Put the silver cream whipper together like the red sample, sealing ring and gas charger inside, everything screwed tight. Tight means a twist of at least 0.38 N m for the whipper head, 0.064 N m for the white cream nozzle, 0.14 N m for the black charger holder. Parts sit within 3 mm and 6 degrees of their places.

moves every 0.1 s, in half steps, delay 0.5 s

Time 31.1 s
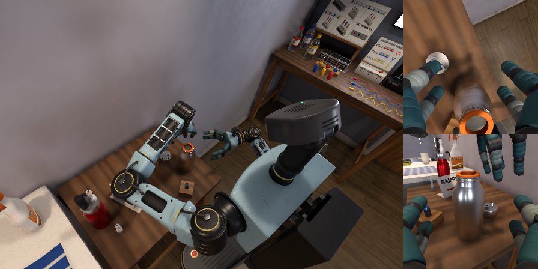C550 R531702400405507470470500595104t519440631i519560631m481560631r481440631e621710351 L497693407499596527591490540072t519544631i519456632m481456631r481544631e463660326

L482542486490480502500
hold
hold
L501500498500500500500
hold
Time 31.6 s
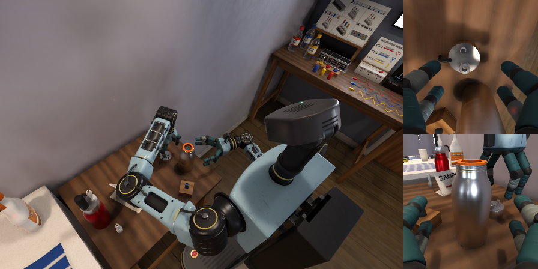C550 R524708396405508470470500595104t519440631i519560631m481560631r481440631e618709349 L483713402501600502558498581072t519544631i519456632m481456631r481544631e466666326

hold
hold
hold
L503498499
R504498497
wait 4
R488502496 L499514502502504501500
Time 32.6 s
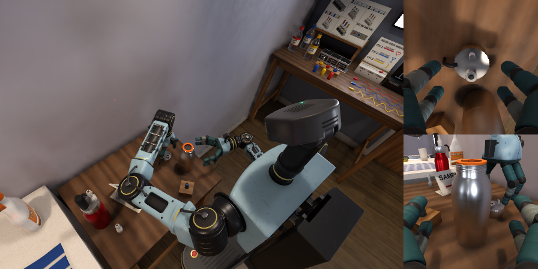C550 R524708396405509470470500595104t519440631i519560631m481560631r481440631e618710349 L482717401500600499554500584072t519544631i519456632m481456631r481544631e467668326

R474508493 L498532504502506501500
R455514488500502500500 L498552504502506501500
R441518483 L497564501500506500500
R436518480e481506515 L500558500e507516499
R439516479 L501546498e504510500
R451514481 L501526498502500501500
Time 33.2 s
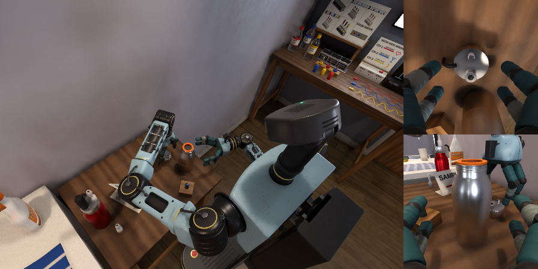C550 R524708396405509470470500595104t519440631i519560631m481560631r481440631e619709349 L482718401500600500554500584072t519544631i519456632m481456631r481544631e467668326

R464510486
R480506490
hold
hold
hold
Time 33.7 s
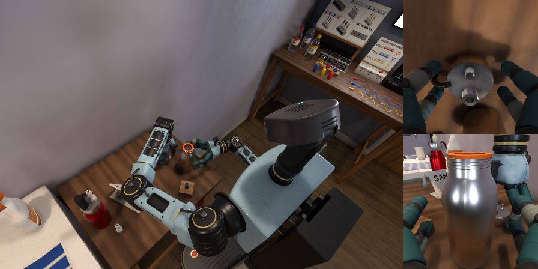C550 R513711393405508470470500595104t519440631i519560631m481560631r481440631e614710351 L481728402500600499557500582072t519544631i519456632m481456631r481544631e469671326

Rt500506500i500494500m500494500r500505500 Lt500495500i500505500m500506500r500494500
Rt500513500i500488500m500488500r500512500 Lt500489500i500511500m500512500r500488500
Rt500512500 Lt500489500m500512500r500488500
Rt500512500i500489500m500489500r500511500 Lt500488500i500511500m500512500r500488500
Rt500512500i500489500m500489500r500511500 Lt500496500i500504500m500503500r500497500
Rt500512500i500489500m500489500r500511500 Lt500494498i500510498m500510498r500490498
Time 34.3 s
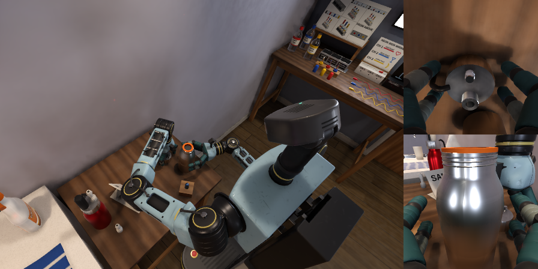C550 R508713392405509471471500596104t519440631i519560631m481560631r481440631e612711351 L481730402500600500557500582072t519544631i519456632m481456631r481544631e468672326

Rt500499500i500489500m500489500r500511500 Lt500486496i500522494m500523494r500477494
Rt500505500i500494500m500493500r500506500 Lt500477493i500535487m500536487r500465487
Rt500516499i500478498m500478498r500521498 Lt500477493i500535486m500537486r500464486
Rt500527496i500465493m500464493r500536493
Rt500528494i500461490m500460490r500541490 L501496498
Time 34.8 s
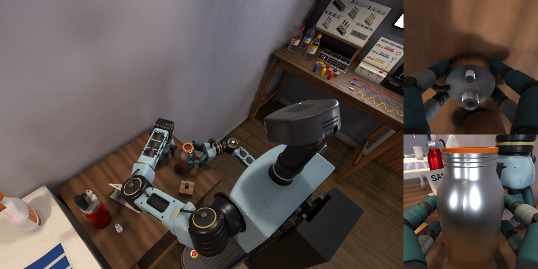C550 R508712391405509471471500596071t519457631i519544631m481545631r481455631e612711351 L481730402500600500557500582047t519531631i519468632m481467631r481532631e468672326

Ri500461490 L501480498
Rt500526495m500460490 L503458499
L505424498
L508392497
L513366496500506500500
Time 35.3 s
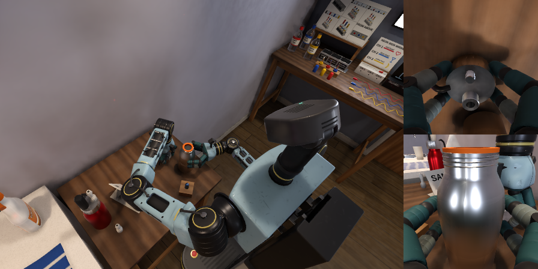C550 R508712391405509471471500596067t519459631i519542631m481543631r481458631e612711351 L481730402500600500557500582041t519528630i519471631m481470631r481529631e468672326

L520350492500512500500e487442516
R502500501 L534344486498526499500e490436520
R502502501 L550346478497538501500e487418516
R502504501 L573360464497548501500e484398510
L591380450497554501500e482384500
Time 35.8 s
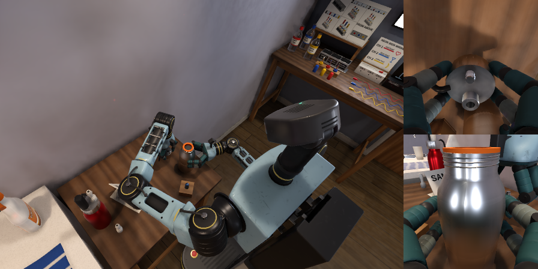C550 R508712391405509471471500596066t519459630i519542631m481542631r481458631e612711351 L482717402500600501557499582041t519528630i519471631m481470631r481529631e467669326

R503504499e499500502 L604414439498550499500e488390494
Re501500503 L606446436496542498500e494416495
L589482447496530498500e499452497
L568504461496518498500
L541510478
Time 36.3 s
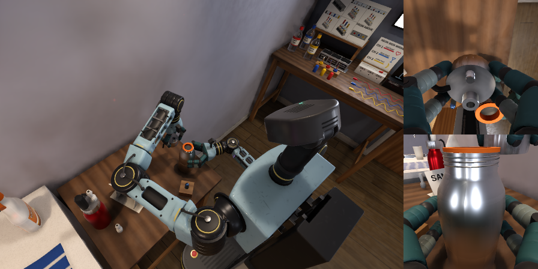C550 R508713392405509471471500596066t519459630i519542631m481542631r481458631e612710351 L491688398499600501573500568041t519528630i519471631m481470631r481529631e464655329

L521508490499504497500
hold
L504500497
L501498498498500499500
hold
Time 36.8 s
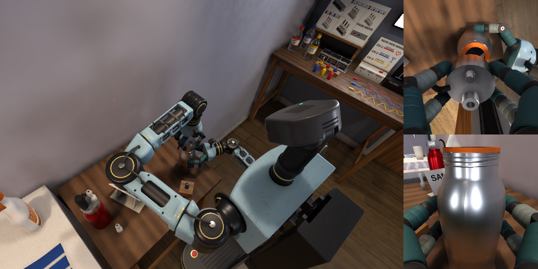C550 R508713391405509471471499596066t519459630i519542631m481543631r481458631e612711351 L508680387499600501588501548041t519528630i519471631m481470631r481529631e462639328

hold
hold
L497508510
L493516519
L488528528
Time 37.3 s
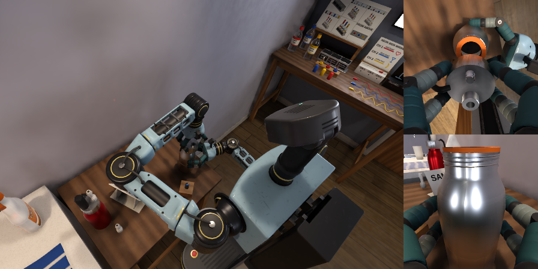C550 R508713391405509471471499596066t519459630i519542631m481543631r481458631e612711351 L510681386500600500588500547041t519528630i519471631m481470631r481529631e462640328

L487532529
L491530522
L495526513502500501500
L500520504
L502516501
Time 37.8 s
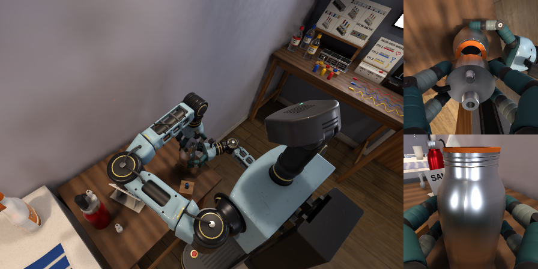C550 R508713391405509471471499596066t519459630i519542631m481543631r481458631e612711351 L509682388500600499588500547041t519528630i519471631m481470631r481529631e463640329

hold
hold
R503504499
hold
L500500500
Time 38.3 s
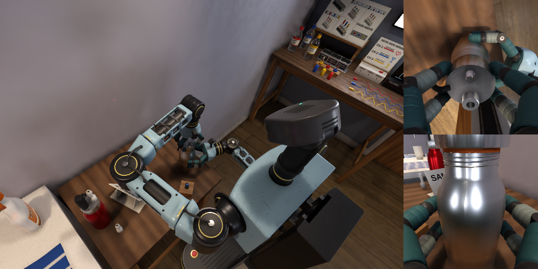C550 R508713391405509471471499596066t519459630i519542631m481543631r481458631e612711351 L507688392500600500588500547041t519528630i519471631m481470631r481529631e464643330

hold
L500500500500514500500
L502500501500538500500
L502500501500572500500t499479493i501534486m501536485r501465485
L503500499502606501500
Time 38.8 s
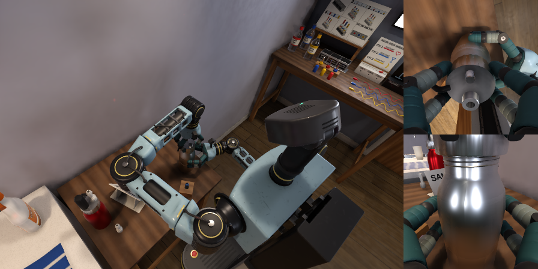C550 R508713392405509471471499596066t519459630i519542631m481543631r481459631e612711351 L507689392500600500588500547041t519528630i519471631m481470631r481529631e464643330

L503500499503628499500e500500500
L503500499501642498500
L503500499501646498500
L503500499500648500500e498496499
L503500499500648500500
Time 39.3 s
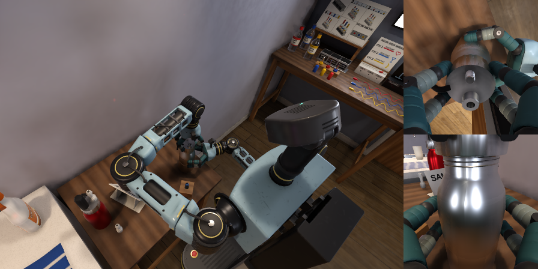C550 R508713392405509471471499596066t519459630i519542631m481543631r481459631e612711351 L507689392500600499597500524041t519528630i519471631m481470631r481529631e464644330

L501500498500648500500
L501500498501648498500
L501500498501646498500e497500496
R503504499 L501500498501646498500
L501500498500648500500
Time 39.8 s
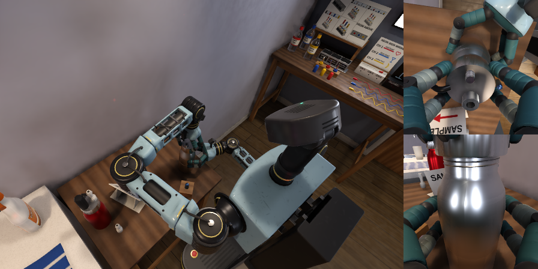C550 R508713392405509471471499596066t519459630i519542631m481543631r481459631e612711351 L508689392499600500573500432041t519528630i519471631m481470631r481529631e464644330

L501500498500648500500t500479494i501534487m501536485r501465485
L501500498500648500500e500502500
L501500498500648500500
L501500498500648500500
L501500498500648500500e500500500
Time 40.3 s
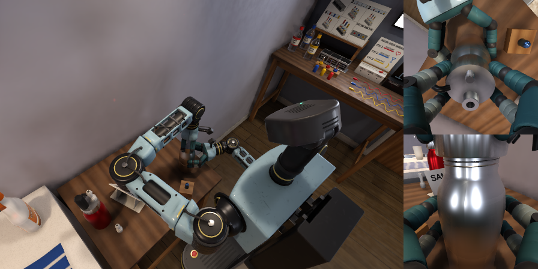C550 R508713392405509471471499596066t519459630i519542631m481543631r481459631e612710351 L507689391500600501478501402041t519528630i519471631m481470631r481529631e463644330

L501500498500648500500
L500500500500646500500
L500500500500646500500i501534487m501536485r501465485e501494503
L500500500499648502500i501534487m501536485r501465485
L500500500500648500500i501534487m501536485r501465485
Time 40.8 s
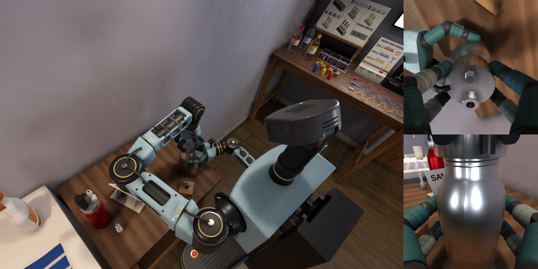C550 R508713392405508471471499596066t519459630i519542631m481543631r481459631e612710351 L507690391500600501408500460041t519528630i519471631m481470631r481529631e463644329

L500500500500648500500i501534487m501536485r501465485
L500500500500648500500i501534487m501536485r501465485
L500500500500636500500i501534487m501536485r501465485e500500500
L500500500500616500500i501534487m501536485r501465485
L501500498502582501500i501534487m501536485r501465485
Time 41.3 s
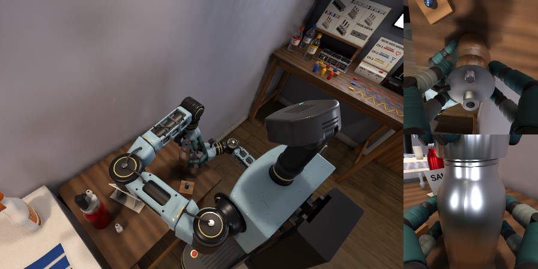C550 R508713392405508471471499596066t519459630i519542631m481543631r481459631e612711351 L507690392500600501426500567041t519528630i519471631m481470631r481529631e463644329

L501500498502548501500t499480494i502534487m501536485r501465485
Li502534487m502536485r502465485
Li502534487m502536485r502465485
Li502534487m502536485r502465485
Li502534487m502536485r502465485
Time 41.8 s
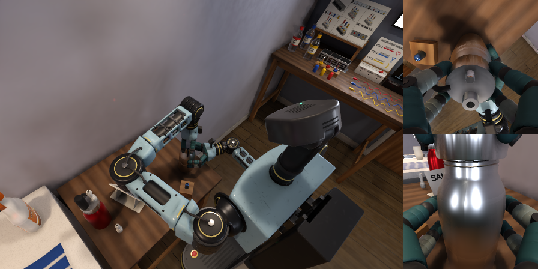C550 R508713392405508471471499596066t519459630i519542631m481543631r481459631e612710351 L507690392501600500512500599041t519528630i519471631m481470631r481529631e463644330

L500502500t499484496i501526491m501528490r501472490
Lt500495499i500509498m500510498r500490498
Lt500501500i500499500m500499500r500501500
L501500498t500503500i500497500m500497500r500503500
Lt500505500i500495500m500495500r500505500
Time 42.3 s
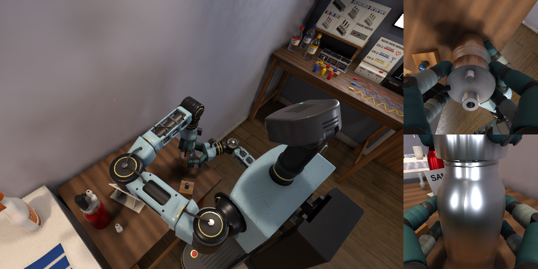C550 R508713392405508471471499596066t519459630i519542631m481543631r481459631e612710351 L507690392500600500526500597041t519528630i519471631m481470631r481529631e463644329

Lt500510500i500490500m500490500r500510500
Lt500510500r500510500
Lt500506500i500495500m500495500r500506500
Lr500502500
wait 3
L502498501
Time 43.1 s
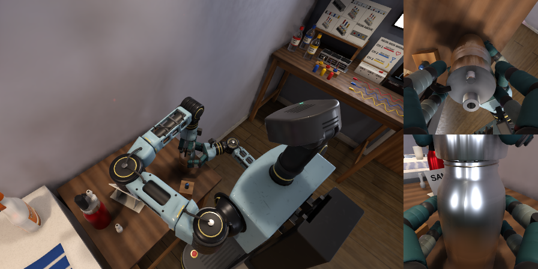C550 R508713392405508471471499596066t519459630i519542631m481543631r481459631e612710351 L507690392500600500526500597061t519538630i519462631m481461631r481539631e463644329

L502488501
Ri501461490m501460490r501538491 L502474501
L501462498500498500500
L501456498500494500500
L501458498500484500500
L503466499500472500500
L501478498497446501500e502480501
L501490498497422501500
L501496498500394500500
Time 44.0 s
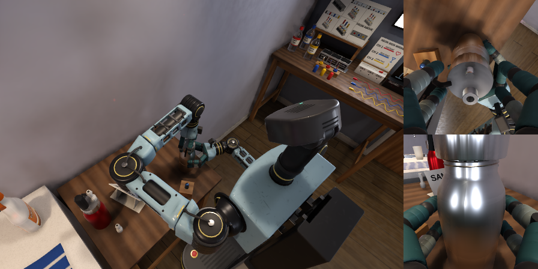C550 R508713392405508471471499596066t519459630i519542631m481543631r481458631e612710351 L507687392500600501526499597064t519540630i519460631m481460631r481541631e464643330

L503498499500376500500
L501500498500364500500
L503500499500360500500
L503500499499358502500e502490501
L503498499499358502500
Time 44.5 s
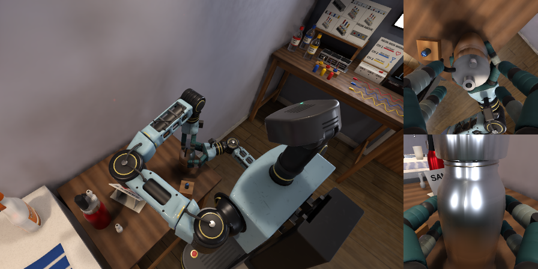C550 R508713392405508471471499596066t519459630i519542631m481543631r481459631e612711351 L507681392500600500500500600064t519540630i519460631m481460631r481541631e464639330

L503498499498358499500
L503498499500358500500
L503500499500358500500e499490497
L503500499500358500500
L503500499500358500500
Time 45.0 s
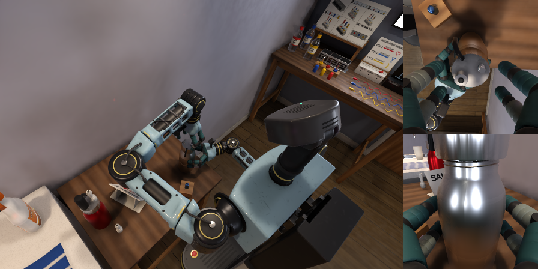C550 R508713392405508471471499596066t519459630i519542631m481543631r481458631e612711351 L507681391500600501420500560064t519540630i519460631m481460631r481541631e464639330

L500498500500358500500
L500498500500358500500
L500498500500358500500e502490501
L502500501500358500500
L502500501500358500500
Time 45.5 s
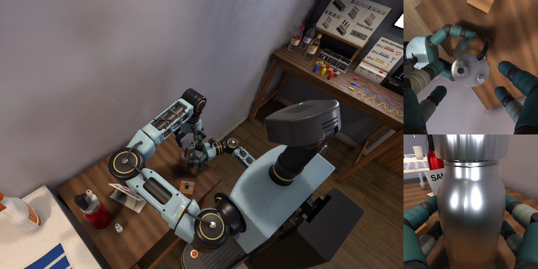C550 R508713392405508471471499596066t519459630i519542631m481543631r481459631e612711351 L507681391499600500407500464064t519540630i519460631m481460631r481541631e464637330

L503500499500358500500
L501498498500358500500e501486498
L501498498500358500500
L500498500500358500500
L501500498500358500500
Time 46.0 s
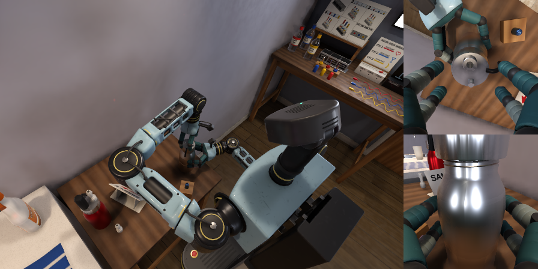C550 R508713392405508471471499596066t519459630i519542631m481543631r481459631e612711351 L507680392499600500481500402064t519540630i519460631m481460631r481541631e464635330

L501500498500360500500
L501498498500370500500e501488498
L501500498500384500500
L501506498500410500500
L503516499500438500500
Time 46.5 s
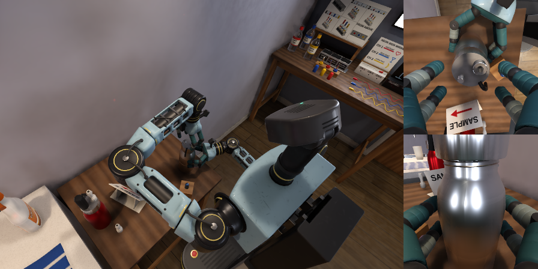C550 R508713392405508471471499596066t519459630i519542631m481543631r481459631e612711351 L507680392500600500573500431064t519540630i519460631m481460631r481541631e464633329

L502530501499464502500
L502540501499480502500
L501544498
L501540498
L501528498
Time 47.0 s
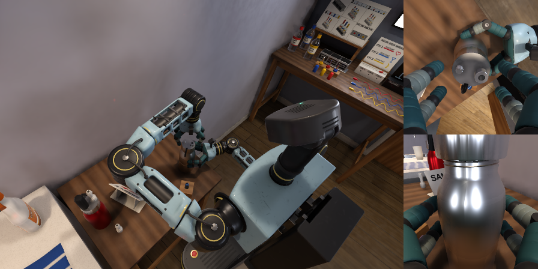C550 R508713392405508471471499596066t519459630i519542631m481543631r481459631e612710351 L507681391500600500599500513064t519540630i519460631m481460631r481541631e464632329

hold
hold
hold
hold
Lt500487500i500512500m500512500r500487500
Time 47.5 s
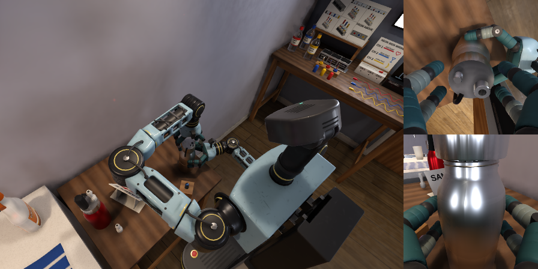C550 R508713392405508471471499596066t519459630i519542631m481542631r481458631e612710351 L507687392500600500596500529064t519540630i519460631m481460631r481541631e464635329

hold
Lt500488500i500512500m500512500r500488500
Lt500498500i500504500m500504500r500496500
Lt500490498i500517496m500516496r500484496
Lt500481494i500531489m500529490r500470490
Lt500476492i500536485m500535486r500464486
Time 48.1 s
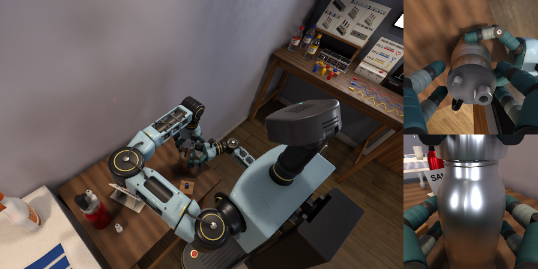C550 R508713392405508471471499596066t519459630i519542631m481543631r481459631e612710351 L507690392500600500596500529054t519535631i519465631m481464631r481536631e464636329

Li500535486m500533487
L500498500502514501500t499478493
L500498500502538501500
L500500500502570501500e500500500
L501500498500602500500
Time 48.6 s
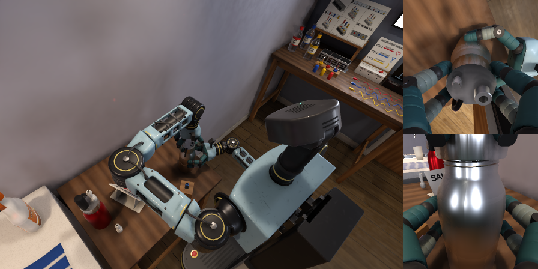C550 R508713392405508471471499596066t519459630i519542631m481543631r481459631e612710351 L507690392500600500596500529043t519530630i519470631m481471631r481530631e464636329

L501500498500624500500
L501500498500638500500e500502500
L500500500500642500500
L500500500500642500500
L500500500500642500500
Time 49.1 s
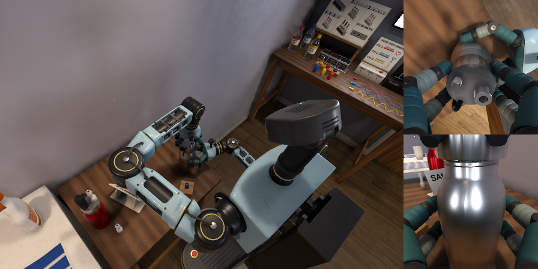C550 R508713392405508471471499596066t519459630i519542631m481543631r481459631e612710351 L507690392499600500600501506042t519529630i519471631m481471630r481530631e463636329

L501500498501642498500e497504496
Rt499526496i501461490m501460490r501538491 L501500498503642499500
Ri501461490m501460490r501538491 L500500500503642499500
Ri501461490m501460490r501538491 L500500500502642501500
Rt500526496i501461490m501460490r501538491 L500500500500642500500
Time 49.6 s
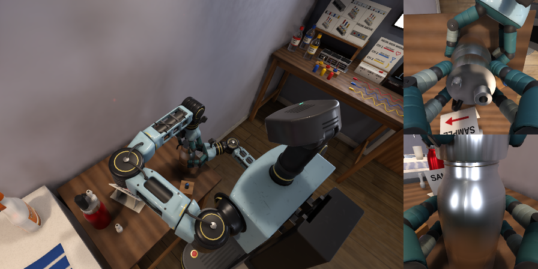C550 R508713392405508471471499596066t519459630i519542631m481543631r481459631e612711351 L507690392499600500569501428042t519529630i519471631m481471630r481530631e463637329

Ri501461490m501460490r501538491 L500500500500642500500e500502500
L501500498500642500500
L501500498502642501500
L501500498502642501500
L500500500500642500500e501504503
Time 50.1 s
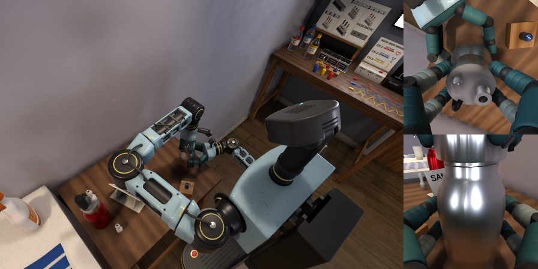C550 R508713392405508471471500596066t518459630i519542631m481543631r481459631e612711351 L507690392500600501467501406042t519529630i519471631m481471630r481529630e463638329

L500500500500642500500
L500500500500642500500
L501500498502640501500
L501500498502640501500e500504500
L501500498502642501500
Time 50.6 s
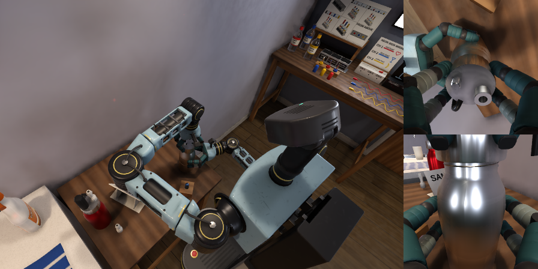C550 R508713392405508471471499596066t519459631i519542631m481543631r481459631e612711351 L507690392500600501403500477042t519529630i519471631m481471630r481529630e463639329

L501500498500642500500
L500500500500642500500e503502504
L500500500500632500500
L501500498502614501500
L501500498502582501500
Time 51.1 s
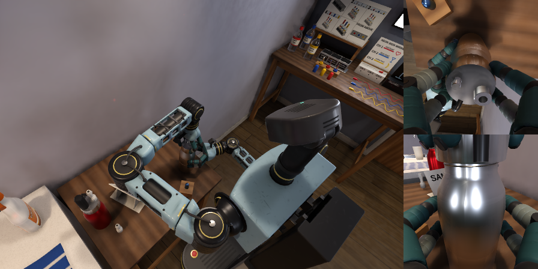C550 R508713392405508471471500596066t519459631i519542631m481543631r481459631e612710351 L507690392501600501428500570042t519529630i519471631m481471630r481529630e463641329

L501500498502546501500
L500500500500520500500
hold
hold
hold
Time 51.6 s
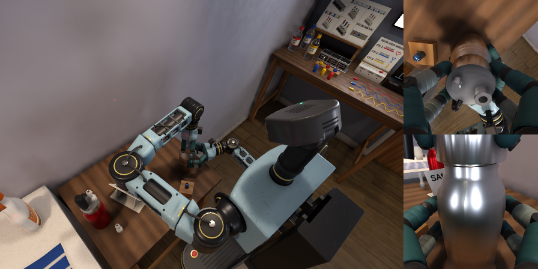C550 R508713392405508471471499596066t519459631i519542631m481543631r481459631e612711351 L507691392501600500512500599042t519529630i519471631m481471630r481529631e463641329

Lt499484495i501527491m501526491r501474491
Lt500494499i500509498m500509498r500491498
Lt500501500i500499500m500499500r500501500
Lt500503500i500497500m500497500r500503500
Lt500505500i500496500m500495500r500505500
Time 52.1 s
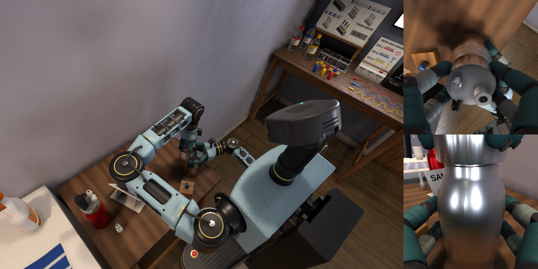C550 R508713392405508471471499596066t519459631i519542631m481543631r481459631e612711351 L507691392501600500526500597042t519529630i519471631m481471630r481529631e463642329

Lt499510500i500491500m500490500r500510500
Lt499509501i500491500m500490500r500510500
Lt499505501i500494500m500493500r500506500
Lm500498500r500501500
hold
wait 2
